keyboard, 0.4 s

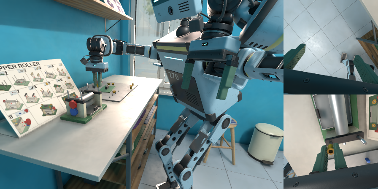R -235 221 810, 0 100 1, -96 0 26, 15. L 157 103 371, -14 98 -15, -41 8 91, 110. Base. Camera 370, 1 32 95, 100 -4 0

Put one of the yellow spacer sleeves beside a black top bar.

R> f7 x15
